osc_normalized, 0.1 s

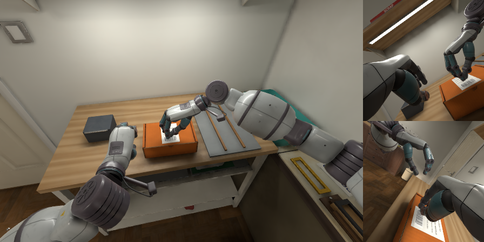R 687 -58 110, 2 34 -94, 4 94 34, 0, tips 20 56 150, 31 67 155, 6 65 154. L 622 83 167, 67 -4 -74, -74 4 -67, 20, tips 21 -38 153, 30 -78 155, 6 -79 154. Base. Head -11 42. Camera 226 -16 597, 73 -14 -67, -19 -98 0

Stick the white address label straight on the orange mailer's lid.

[-0.020, -0.116, 0.063, 0.000, 0.000, 0.000, 0.19, 0.001, -0.045, -0.001, 0.002, 0.048, -0.004, 0.000, 0.038, -0.003, 0.000, 0.000, 0.000, 0.000, 0.000, 0.000, 0.33, 0.000, 0.021, 0.000, 0.000, -0.022, 0.000, 0.000, -0.023, 0.000, 0.000, 0.000, 0.000, 0.000, 0.000]
